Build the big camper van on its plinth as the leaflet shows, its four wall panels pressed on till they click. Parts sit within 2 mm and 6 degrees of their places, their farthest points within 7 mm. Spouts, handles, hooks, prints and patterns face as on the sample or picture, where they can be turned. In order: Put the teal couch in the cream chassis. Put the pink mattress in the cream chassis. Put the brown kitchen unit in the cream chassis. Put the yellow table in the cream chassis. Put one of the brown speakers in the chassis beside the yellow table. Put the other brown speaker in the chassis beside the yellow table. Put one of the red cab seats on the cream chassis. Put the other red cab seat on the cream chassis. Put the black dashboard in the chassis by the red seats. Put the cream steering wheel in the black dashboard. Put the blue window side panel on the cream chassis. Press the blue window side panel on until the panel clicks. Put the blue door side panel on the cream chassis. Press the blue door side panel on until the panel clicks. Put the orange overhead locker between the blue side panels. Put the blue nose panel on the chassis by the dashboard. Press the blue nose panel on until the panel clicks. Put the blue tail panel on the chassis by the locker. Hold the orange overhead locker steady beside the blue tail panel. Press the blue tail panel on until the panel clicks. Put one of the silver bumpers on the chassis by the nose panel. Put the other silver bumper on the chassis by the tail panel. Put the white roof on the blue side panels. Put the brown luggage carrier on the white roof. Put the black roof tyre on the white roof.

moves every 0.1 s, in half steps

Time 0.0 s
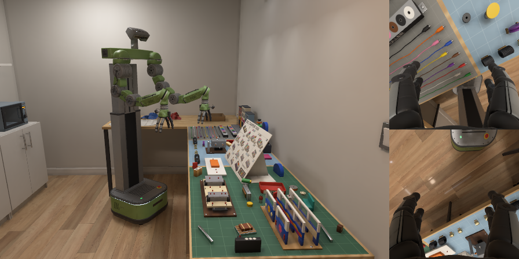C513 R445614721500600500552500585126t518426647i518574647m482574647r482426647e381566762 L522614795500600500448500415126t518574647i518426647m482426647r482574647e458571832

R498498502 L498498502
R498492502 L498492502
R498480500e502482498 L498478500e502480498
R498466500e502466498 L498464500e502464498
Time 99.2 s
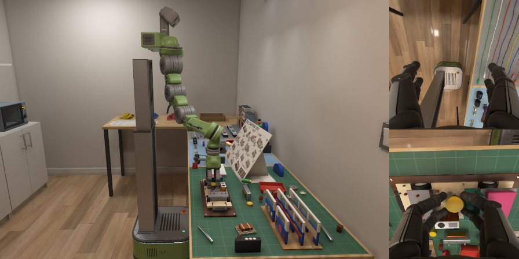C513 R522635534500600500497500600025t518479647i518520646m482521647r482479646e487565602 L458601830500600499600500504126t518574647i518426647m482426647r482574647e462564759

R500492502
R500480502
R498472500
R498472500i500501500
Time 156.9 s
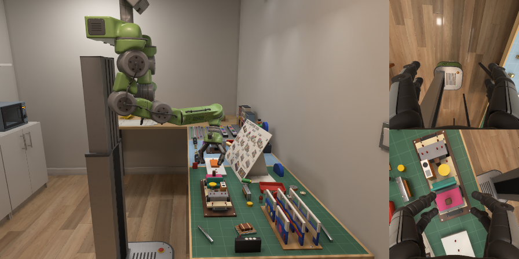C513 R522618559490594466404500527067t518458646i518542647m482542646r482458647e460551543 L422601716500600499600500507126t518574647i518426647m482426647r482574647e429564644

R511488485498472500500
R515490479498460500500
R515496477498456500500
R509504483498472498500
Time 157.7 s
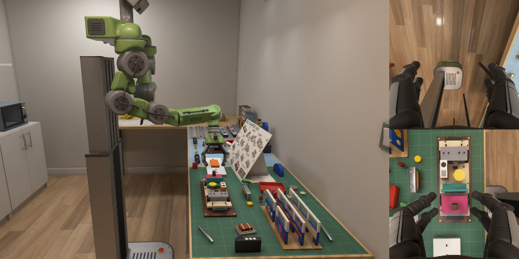C513 R526618554502593463400500496067t518458646i518542647m482542646r482458647e457552542 L422601717500600499600500507126t518574647i518426647m482426647r482574647e429564645

hold
hold
hold
hold
R498520498t500506500i500494500m500494500r500506500
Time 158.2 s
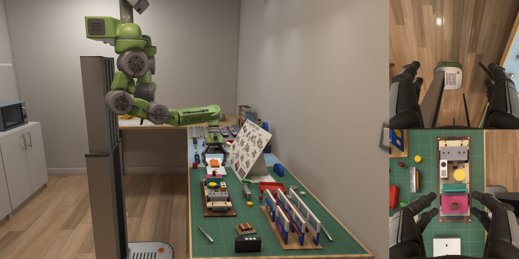C513 R526618554502593463400500496067t518458646i518542647m482542646r482458647e457552542 L422601717500600499600500507126t518574647i518426647m482426647r482574647e429564645

R498538498500502500500t500511500i500489500m500489500r500511500
R498542498t500512500i500488500m500488500r500512500
R500532498t500512500i500488500m500488500r500512500
R498518498t500512500i500488500m500488500r500512500
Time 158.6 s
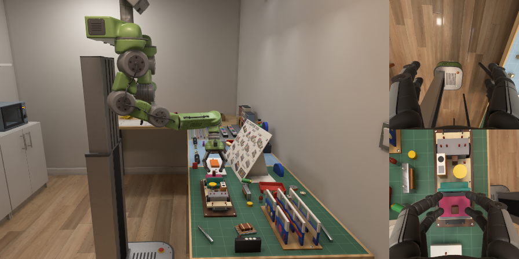C513 R526626554501593462400500497039t518473646i518528647m482528646r482472647e458555542 L422602717500600499600500507126t518574647i518426647m482426647r482574647e429564645

R498504498502500500500t500512500i500488500m500488500r500512500
Rt500511500i500488500m500488500r500512500
Rt500502499i500496499m500496499r500504499
Rt500506498i500491497m500491497r500509497
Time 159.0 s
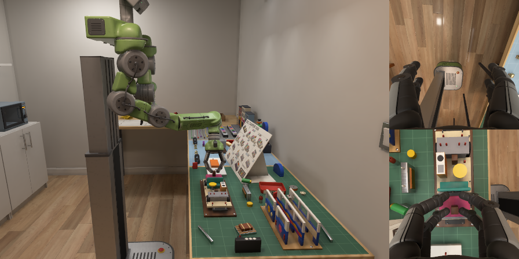C513 R526626554501593463400500497017t518483646i518517646m482517646r482483646e458556542 L422602717500600499600500507126t518574647i518426647m482426647r482574647e429564645

Rt500502500i500497500m500497500r500503500
Rt500502500i500497500m500497500r500503500
Rt500503499i500494498m500493498r500507498
R498500498t500504498i500493497m500492497r500508497
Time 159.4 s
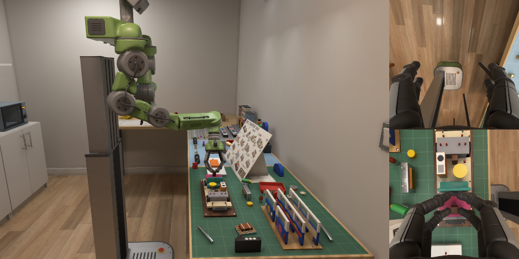C513 R526626554501593463400500497007t518488645i518511645m482514646r482486646e458556542 L422602717500600499600500507126t518574647i518426647m482426647r482574647e429564645

Rt500505499i500493498m500491497r500509497
Ri500496499
hold
Rt500495502i500507503m500500501r500500501
hold
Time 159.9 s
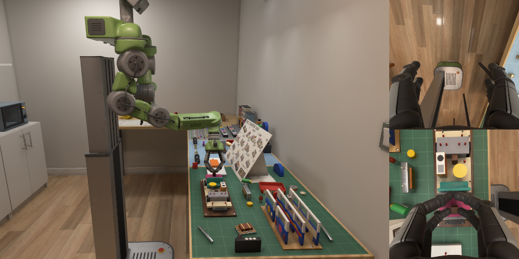C513 R526626554501593463400500497001t518490645i518507644m482514646r482486646e458556542 L422602717500600499600500507126t518574647i518426647m482426647r482574647e429564645

hold
Rm500498500
Rr500502500
hold
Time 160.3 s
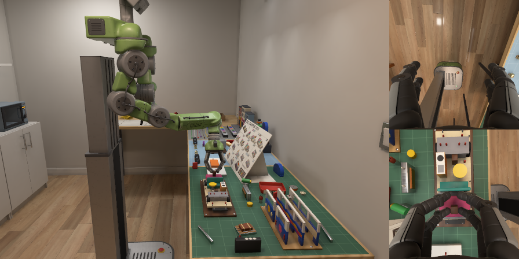C513 R526626554501593463400500497011t518486646i518513646m482515647r482485647e458556542 L422602717500600499600500507126t518574647i518426647m482426647r482574647e429564645

hold
Rm500497499r500503499
hold
hold
hold
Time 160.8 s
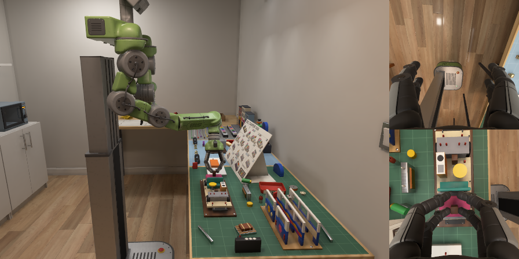C513 R526626554501593463400500497011t518486646i518513646m482515647r482485647e458556542 L422602717500600499600500507126t518574647i518426647m482426647r482574647e429564645

hold
Rr500503498
Rm500496499
Rr500504498
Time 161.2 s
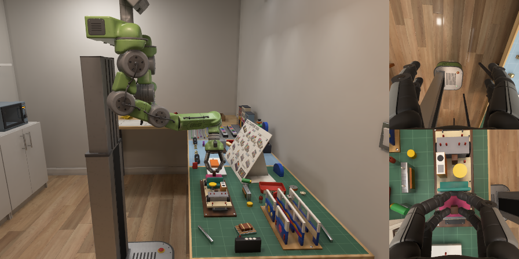C513 R526627554501593463400500497011t518486646i518513646m482515647r482486647e458556542 L422602717500600499600500507126t518574647i518426647m482426647r482574647e429564645

hold
Rr500504499
hold
hold
Rm500496498
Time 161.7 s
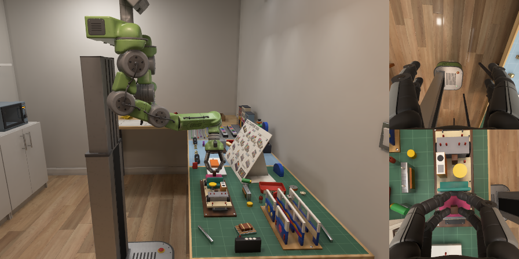C513 R526627554501593463400500497011t518486646i518513646m482515647r482486647e458556542 L422602717500600499600500507126t518574647i518426647m482426647r482574647e429564645

Rm500495498
hold
hold
Rr500505499
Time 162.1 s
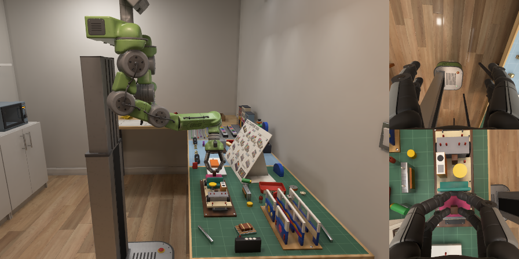C513 R526627554501593463400500497011t518486646i518513646m482514647r482485647e458556542 L422602717500600499600500507126t518574647i518426647m482426647r482574647e429564645

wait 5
Rr500506498
hold
hold
hold
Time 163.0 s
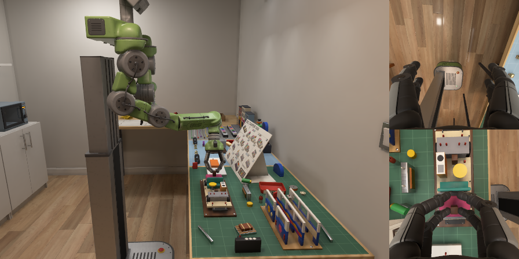C513 R526627554501593463400500497011t518486646i518513646m482514647r482486647e458556542 L422602717500600499600500507126t518574647i518426647m482426647r482574647e429564645

Rm500495498
hold
hold
Rr500506497
hold
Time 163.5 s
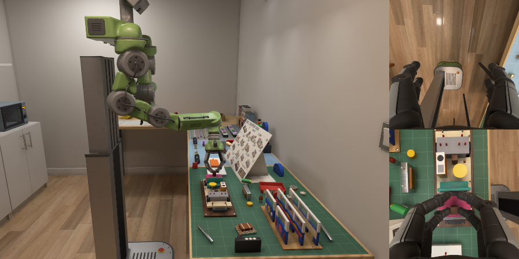C513 R526627554501593463400500497011t518486646i518513646m482514646r482486647e458556542 L422602717500600499600500507126t518574647i518426647m482426647r482574647e429564645

hold
Rm500494499r500506498
hold
R498488498
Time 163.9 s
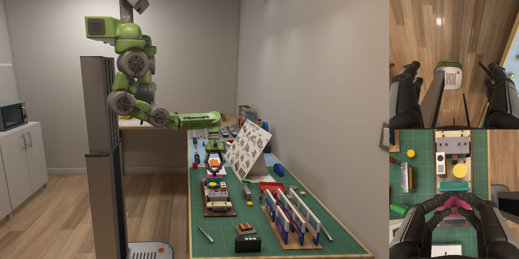C513 R526626554501593463400500497011t518486646i518513646m482514647r482486646e458556542 L422602717500600499600500507126t518574647i518426647m482426647r482574647e429564645

R498470496
R490458473500500496500m500494498
R480454437499500490500
R470466408501500486500e423504453
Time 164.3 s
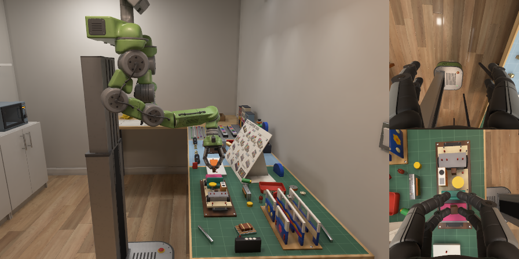C513 R523618546506593463400505497011t518486646i518513646m482514647r482486646e452553538 L423602717500600499600500507126t518574647i518426647m482426647r482574647e429564645

R464484394501500484500m500494497r500507498e411512453
R463510392499500482500
R468534402499500482500m500494497
R478554427499500486500 L500500500
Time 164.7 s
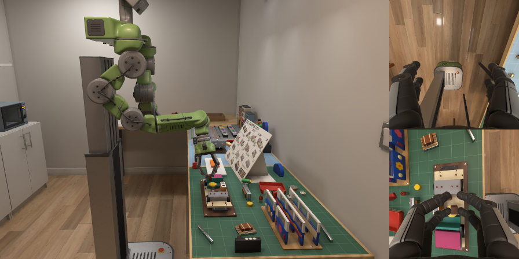C513 R517621524517592464402518497011t518486646i518513646m482514646r482486647e433557530 L422601716500600499600500507126t518574647i518426647m482426647r482574647e429564645

R488566463498500492500
R495558486498500496500m500493498
R500538496
R500518498
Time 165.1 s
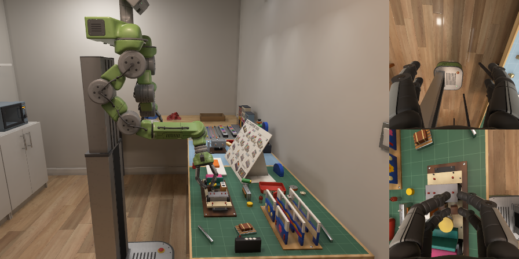C513 R516632521520591463402520497011t518486646i518513646m482514646r482486647e429561529 L422602717500600499600500507126t518574647i518426647m482426647r482574647e429564645

hold
hold
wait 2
R500500500r500508497
hold
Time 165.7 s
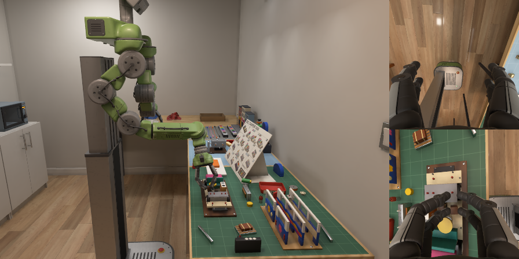C513 R516632522520591463402520497011t518486646i518513646m482514646r482486647e429561529 L422602717500600499600500507126t518574647i518426647m482426647r482574647e429564645

R500500500
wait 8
Rm500493498
hold
hold
Rr500508497
hold
hold
hold
Rr500509497
hold
hold
hold
Rm500492497r500508497
hold
hold
hold
hold
hold
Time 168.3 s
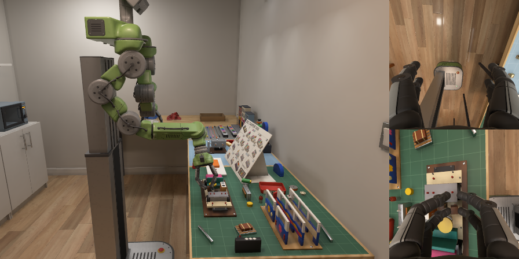C513 R516632522520591463402520497011t518486646i518513646m482514647r482486647e429561529 L422602717500600499600500507126t518574647i518426647m482426647r482574647e429564645

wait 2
R500506496
R500510494
R500510494m500492497
R500508496
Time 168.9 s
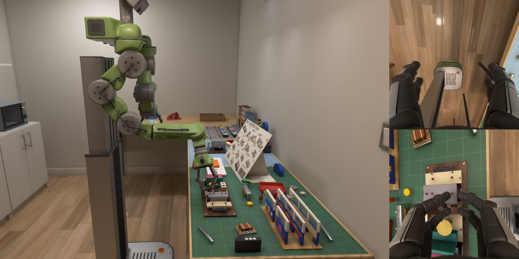C513 R516634521520591463402520497011t518486646i518513646m482514647r482486647e430562529 L422602717500600499600500507126t518574647i518426647m482426647r482574647e429564645

R500506498
R500504500m500491497
R500504500
R500506498
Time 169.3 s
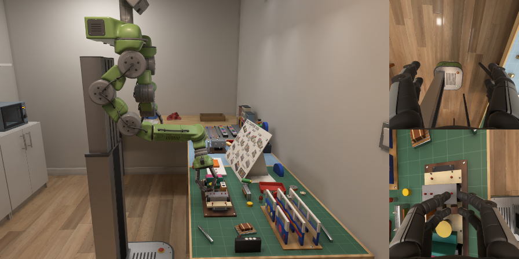C513 R516635521520591463402520497011t518486646i518513646m482514647r482486647e430562529 L422602717500600499600500507126t518574647i518426647m482426647r482574647e429564645

R500504498
R500502498
R500502500
hold
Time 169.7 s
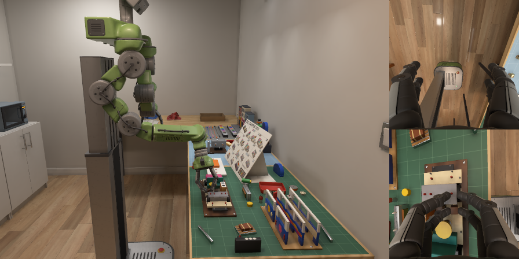C513 R516635521520591463402520497011t518486646i518513646m482514647r482486647e430562529 L422602717500600499600500507126t518574647i518426647m482426647r482574647e429564645

hold
hold
Rt500496500i500505500m500496497r500503497
Rm500497497
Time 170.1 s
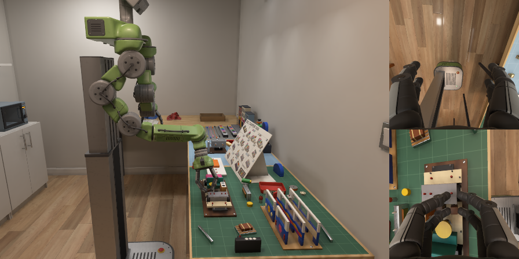C513 R516635521520591463402520497013t518485646i518514646m482514646r482486647e430562529 L422602717500600499600500507126t518574647i518426647m482426647r482574647e429564645

Rm500498498r500502497
R500500498m500498499
Rm500499499r500502499
Rm500499499r500501499
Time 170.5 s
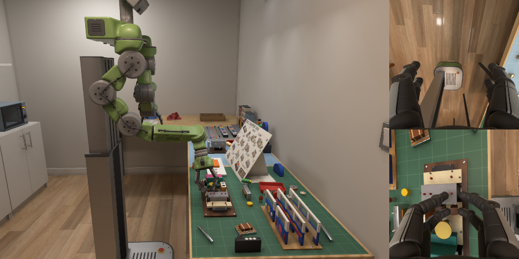C513 R516636521520591463402520497020t518482646i518518646m482514645r482485645e430562529 L422601717500600499600500507126t518574647i518426647m482426647r482574647e429564645

Rm500500501r500501500
hold
Rm500501501r500500501
hold
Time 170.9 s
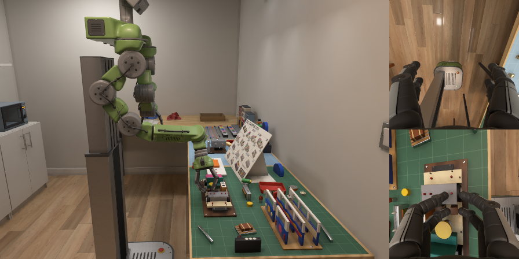C513 R516636521520591463402520497020t518482646i518518646m482515646r482484645e430562529 L422602717500600499600500507126t518574647i518426647m482426647r482574647e429564645

Rm500501500r500500501
Rm500502500r500499500
Rr500498500
hold
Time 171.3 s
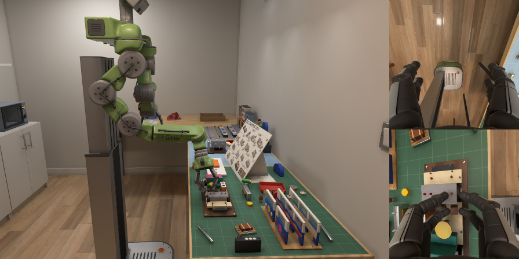C513 R516636521520591463402520497020t518482646i518518646m482517646r482483646e430562529 L422602717500600499600500507126t518574647i518426647m482426647r482574647e429564645

hold
hold
hold
hold
hold
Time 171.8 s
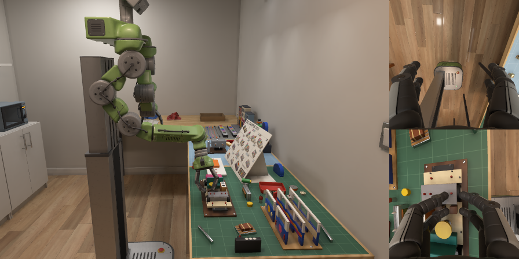C513 R516636521520591463402520497020t518482646i518518646m482517646r482482646e430562529 L422602717500600499600500507126t518574647i518426647m482426647r482574647e429564645

R500496498
R502492498
R504488500
R506486500
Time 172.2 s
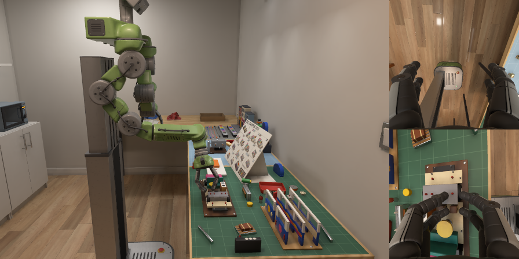C513 R517634521520591463402520497020t518482646i518518646m482517646r482482646e430562529 L422602717500600499600500507126t518574647i518426647m482426647r482574647e429564645

R508484500
R508482500
R504482498
R500482498
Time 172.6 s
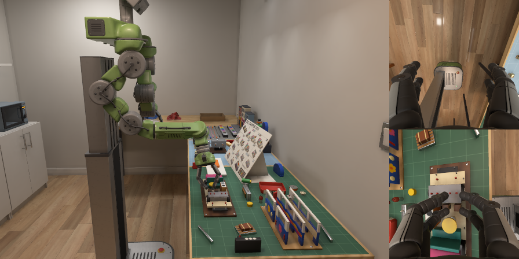C513 R518631521520591463402520497020t518482646i518518646m482517646r482482646e431561530 L422602717500600499600500507126t518574647i518426647m482426647r482574647e429564645

R498484498
R498490498
hold
hold
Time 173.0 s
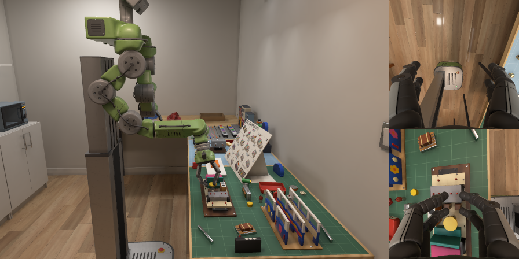C513 R518628521520591463402520497020t518482646i518518646m482517646r482482646e431560529 L422602717500600499600500507126t518574647i518426647m482426647r482574647e429564645

hold
R498482506500496500500t500493500i500506500m500507500r500494500
R497466520502490500500t500488500i500512500m500512500r500488500
R491464557504476504500
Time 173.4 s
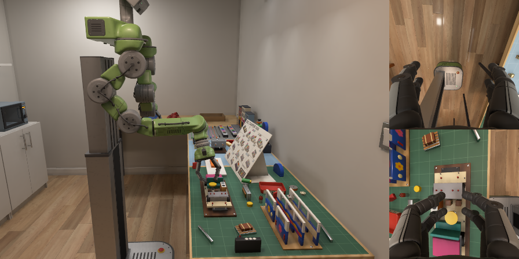C513 R518624524522591465402520492036t518474646i518525646m482525646r482475646e430559529 L422601717500600499600500507126t518574647i518426647m482426647r482574647e429564645

R486474595508462506500
R483486615510452507500
R483496621511446509500e508488494
R485500623511440513500
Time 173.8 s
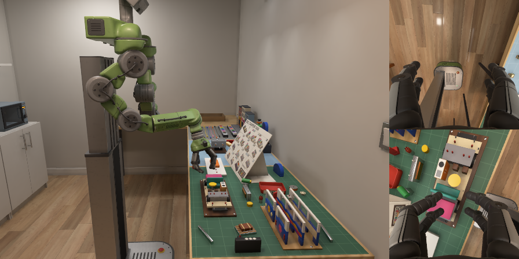C513 R514621550526594480411516458043t518470646i518530646m482529646r482470646e429557527 L422601717500600499600500507126t518574647i518426647m482426647r482574647e429564645

R485500623509436515500
R485500623509434515500
R485500623509432517500
R485500623507432518500
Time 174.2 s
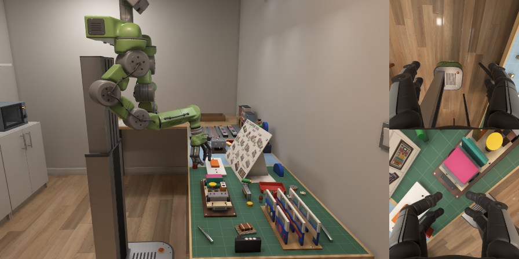C513 R511621576520598496439509421043t518470646i518530646m482529646r482470646e437556531 L422601717500600499600500507126t518574647i518426647m482426647r482574647e429564645

R485500623503432518500
R486500625501434518500
R486500625499436516500
R488502625499440516500
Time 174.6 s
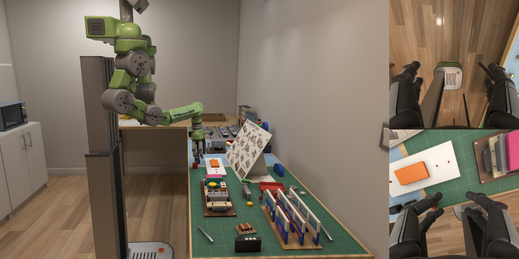C513 R508622603509600501482503402043t518470646i518530646m482529646r482470646e449555544 L422602717500600499600500507126t518574647i518426647m482426647r482574647e429564645

R487508619499446514500
R488528599499456510500
R490550573498466508500
R494550538500480504500
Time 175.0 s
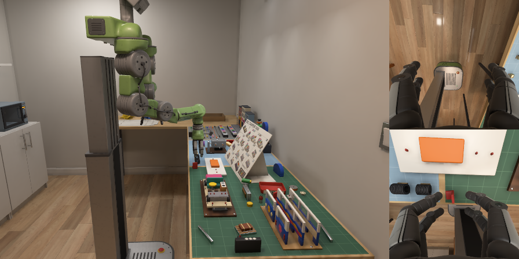C513 R506629623500600499511499401043t518470646i518530646m482529646r482470646e459553561 L422602717500600499600500507126t518574647i518426647m482426647r482574647e429564644

R499536510502492502500
R500518498502498500500
R500504498
R498500498
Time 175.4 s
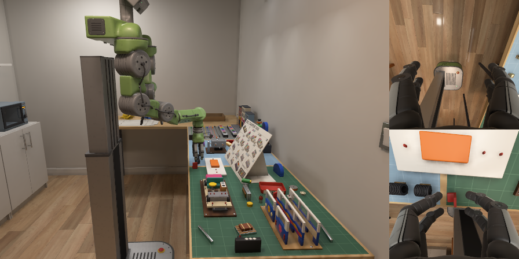C513 R506633623500600500513500401043t518470646i518530646m482529646r482470646e460554563 L422601716500600499600500507126t518574647i518426647m482426647r482574647e429564644

hold
hold
R500510498
R502522498
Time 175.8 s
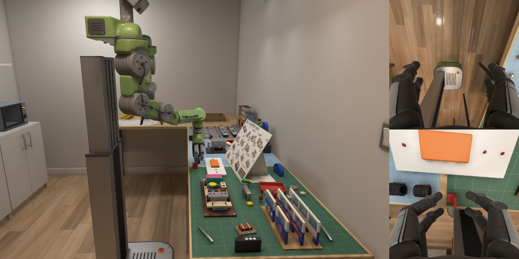C513 R506635623500600500513500401043t518470646i518530646m482529646r482470646e460555563 L422602717500600499600500507126t518574647i518426647m482426647r482574647e429564644

R502536498500502500500
R500542496
R500534498
R498520498
